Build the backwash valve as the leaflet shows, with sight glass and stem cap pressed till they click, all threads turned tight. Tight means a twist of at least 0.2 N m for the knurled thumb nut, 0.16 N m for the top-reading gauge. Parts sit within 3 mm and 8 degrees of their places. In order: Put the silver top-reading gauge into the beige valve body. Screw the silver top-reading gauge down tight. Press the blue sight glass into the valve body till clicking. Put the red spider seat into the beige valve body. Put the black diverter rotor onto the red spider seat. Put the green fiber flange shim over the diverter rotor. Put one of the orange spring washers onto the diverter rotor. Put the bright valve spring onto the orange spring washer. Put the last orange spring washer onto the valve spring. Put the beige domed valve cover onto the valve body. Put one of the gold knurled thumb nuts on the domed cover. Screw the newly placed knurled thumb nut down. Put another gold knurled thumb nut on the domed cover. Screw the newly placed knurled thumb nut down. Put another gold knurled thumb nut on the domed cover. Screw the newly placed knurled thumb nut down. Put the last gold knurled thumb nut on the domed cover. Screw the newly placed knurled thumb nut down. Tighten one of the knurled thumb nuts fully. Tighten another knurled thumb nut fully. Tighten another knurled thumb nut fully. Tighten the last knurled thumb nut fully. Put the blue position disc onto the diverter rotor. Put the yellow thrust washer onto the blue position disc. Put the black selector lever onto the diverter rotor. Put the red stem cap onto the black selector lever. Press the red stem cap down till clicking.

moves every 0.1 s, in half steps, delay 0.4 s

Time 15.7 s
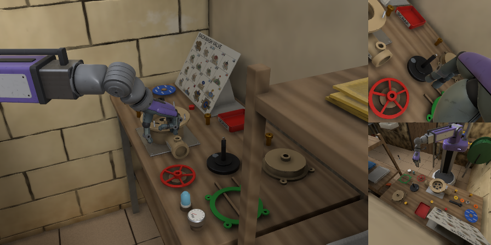C529 R479623453500600500581500558065t515508622i524588623m506588623r491532578l482533570e434573438

R549558412500498500500
R550560410
R549560408
R545556415
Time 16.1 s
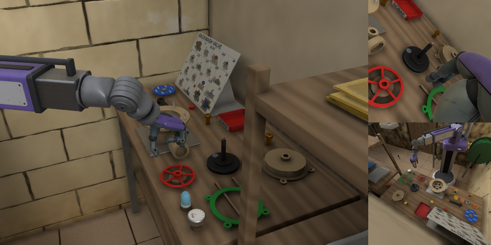C529 R485632441500600500581500558065t515508622i524588623m506588623r491532578l482533570e441580428

R540548426
R529536447
R518522464
R507510484
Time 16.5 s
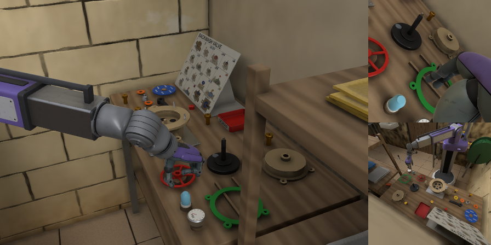C529 R496644423499600501581500559065t515508622i524588623m506588623r491532578l482533570e452590411

hold
hold
hold
R499510502498498499500
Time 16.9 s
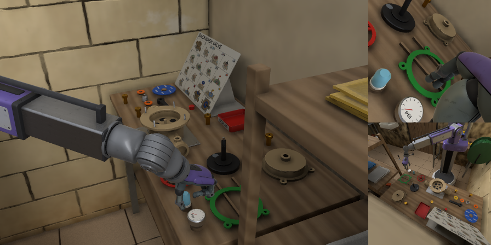C529 R500650415500600500581500559065t515508622i524588623m506588623r491532578l482533570e457595404

R500526500
R500546500
R500558500501500498500
R500554500
R500538500
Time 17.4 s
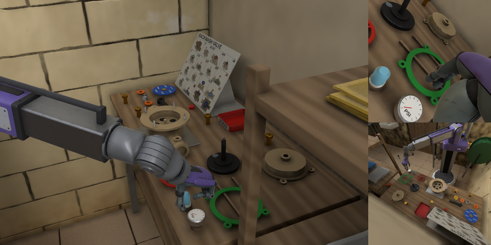C529 R500651415500600500580500560065t515508622i524588623m506588623r491532578l482533570e457598404

R499518502
hold
R498498499
R498498499
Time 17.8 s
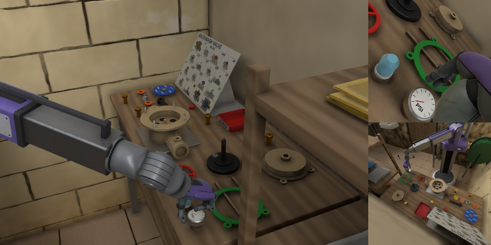C529 R501662414501600500580500560065t515508622i524588623m506588623r491532578l482533570e457607404

hold
Rt500504500m500497500
Rt500505500i500498500m500495500
Rm500495500
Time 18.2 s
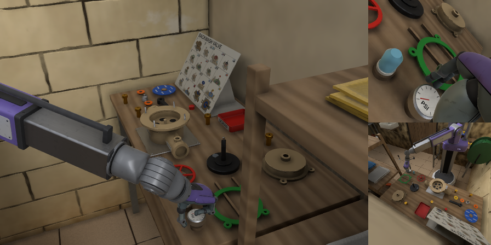C529 R500664414501600500580500560065t515508622i524588623m506588623r491532578l482533570e457608404

Ri500497500m500495500
Ri500496500m500495500
Rt500501500i500496500m500495500
Rt500502500i500496500m500495500
Rt500503500i500497500m500495500
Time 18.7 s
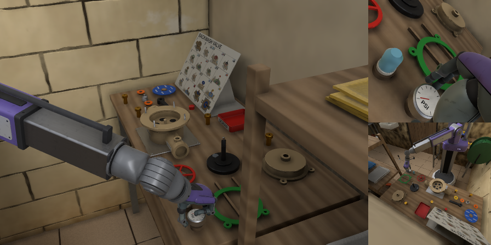C529 R500664414501600500580500560057t515512622i524586623m506583623r491532578l482533570e457608404

Ri500497500m500495500
Rt500503500i500496500m500499500
Rt499498500
Ri500496500
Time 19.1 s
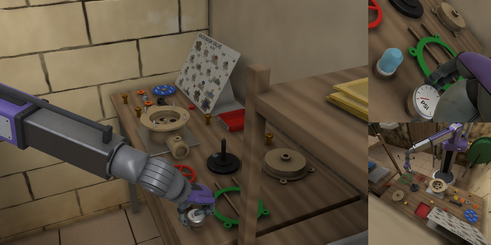C529 R500664415501600500580500560050t515514622i524581623m506577623r491532578l482533570e457607404

Ri500495500
Ri500494500
Rt500502500i500498500m500498500
Rt501515497i499493499m500492498r500499497l501499499
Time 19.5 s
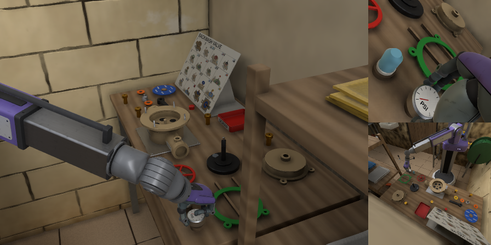C529 R500664414501600500580500560048t515514622i523577623m506577623r491532578l482533570e457607404

Rt502528493i499487498m500486496r500499496l501499496
Rt503534489i498482496m499483494
R500490500t503532490i498482496m499483494r500499496l502499496
R500474500t503533490i498480496m499481494r500499496l502500496
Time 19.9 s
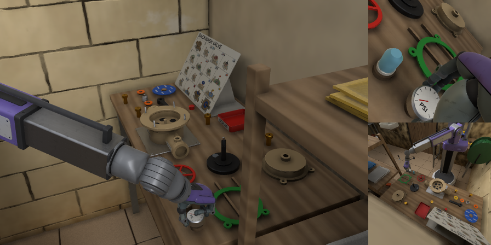C529 R500664415501600500580499560047t515514622i524575623m506576623r491532578l482533570e457607404

R497448507500496500500r500499496
R494420519500492500500t503534489m500482494r500499496l501499496
R488408541500482500500r500499496l500499496
R479410570500468500500
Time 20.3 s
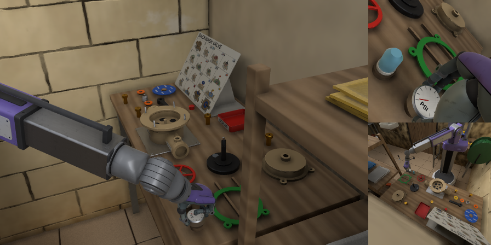C529 R501663414501600500580500560042t515517622i524574623m505574623r491530574l483531565e457606404

R474424596500456500500r500499496l500500497
R470440609500450500500r500500496
R468452619500444500500
R466464623501442503500t504535489r500500496l500501499
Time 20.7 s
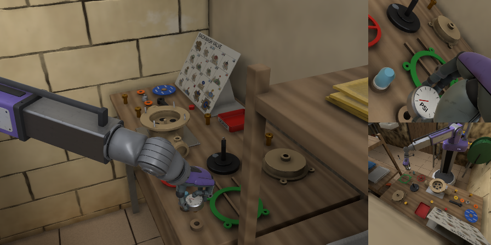C529 R499647420501600500575500567042t514516622i524573623m506573623r491529570l483530560e457592409

R467472626501442503500
R467478626502442501500
R464482627502440501500
R464484627502440501500
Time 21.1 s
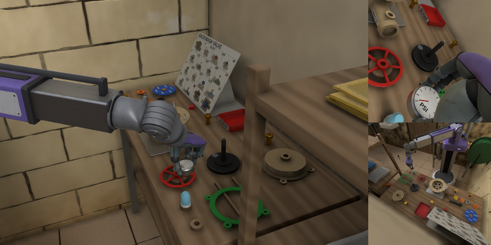C529 R493636442501600499546500589042t514516622i524573623m506573623r492529567l483530557e459583425

R467488626502440501500
R466490627502440501500
R466494627502440501500
R464494627502442501500
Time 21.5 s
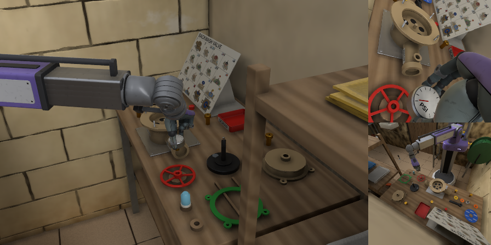C529 R486631467501600499507501600042t514516622i524573623m506573623r492528565l483531556e463579445

R464496627502442501500
R465498629501440503500
R467500626499440502500t505535488r500500498
R466502627502442501500
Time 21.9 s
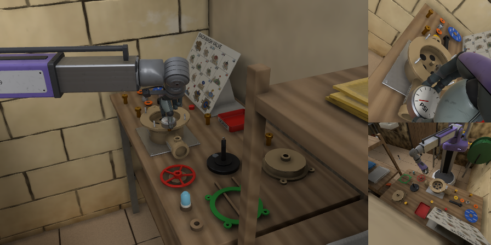C529 R480630493501600500466501594042t514516622i524573623m506573623r492528565l483531556e467578470

R464502627502442501500
R466506623502442501500
R466510623500442500500
R466516623501442498500
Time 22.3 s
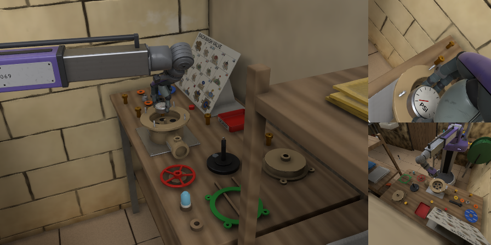C529 R473629519501600499431501572042t515516622i524573623m506573623r492528565l483531556e470578499

R467524615500446496500
R469536602500452496500
R476540577501464498500
R486538544500478504500
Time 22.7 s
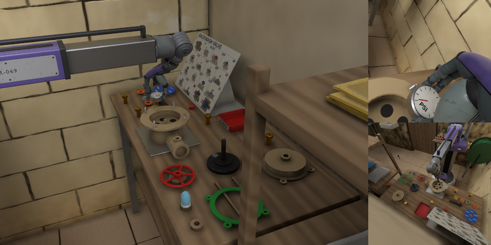C529 R466631545501600500408501538042t515517622i525573623m506573623r492528564l483531556e470580530

R495526515501492507500
R499512502
R500502496502500501500
R500498496
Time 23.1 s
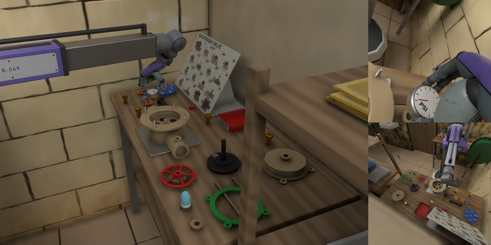C529 R461639564503600500400503508042t515517622i525573623m506573623r492528564l483531556e467587552

hold
hold
hold
hold
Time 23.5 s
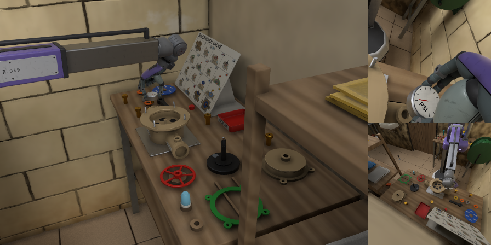C529 R460642565500600500400500506042t515517622i525573623m506573623r492528564l483531556e468589553

R500496496
Ri497480496m500483495l501500501
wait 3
R505506498499500497500
R510516498500500496500
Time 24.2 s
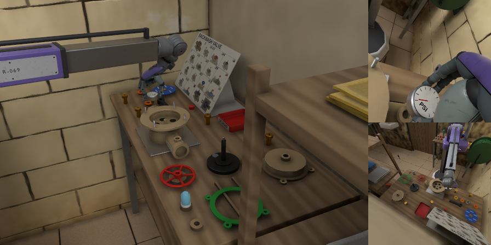C529 R460642565500600500400500506042t515517622i524573623m506574623r492528564l483531556e468589552

R509522500500500496500
R503522499
R501520498t503534489i497480495m500483494
R501516498
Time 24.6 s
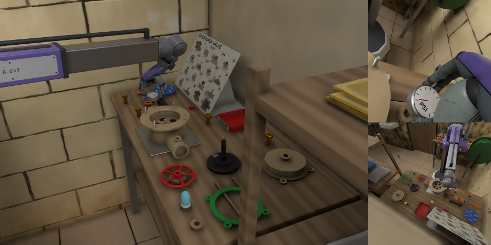C529 R462643565501600500400501506042t515517622i524573623m506574623r492528564l483531556e468590553

hold
R499500497
hold
hold
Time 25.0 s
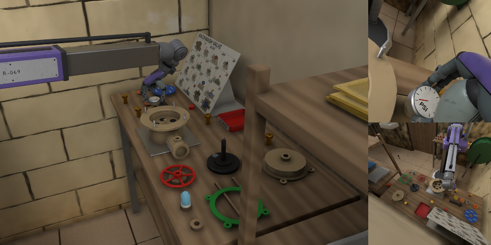C529 R462648565502600500400502506042t515517622i524574623m506574623r492528564l483531556e468594553

R500500500500546500500
R500500500500592500500
R500500500502614501500
R503500499502616501500
R503500499502618501500
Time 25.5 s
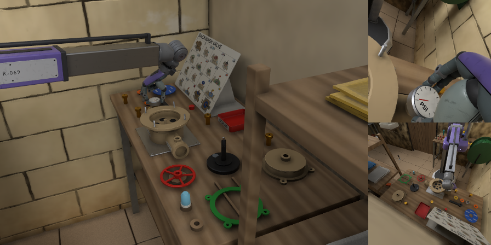C529 R462648565503600500400503508042t515517622i524573623m506574623r492528564l483531556e468594551

R503500499503618499500
R503500499503618499500
R503500499503620499500
R503500497503618499500
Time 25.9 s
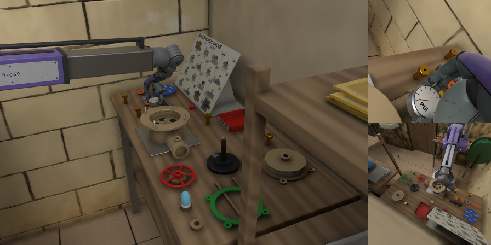C529 R462648565502600497435503576042t515517622i524574623m506574623r492528564l483531556e459594533

R502500496503618497500
R502500496502614496500
R502500496502610496500
R502500496502608496500
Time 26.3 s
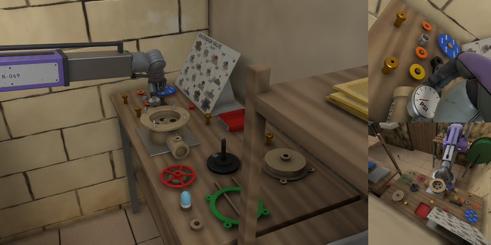C529 R463648565499600497512503599042t515517622i524573623m506574623r492528564l483531556e440593526

R500500496502610496500
R500500496501612498500
R501500494499616497500
R501500494499618497500
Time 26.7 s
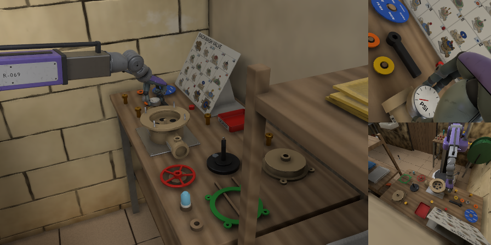C529 R463648565498600499579502561042t515517622i524574623m506574623r492528564l483531556e423593532

R500500496497618497500
R500500496496618498500
R500500496496618498500
R498500495498616499500
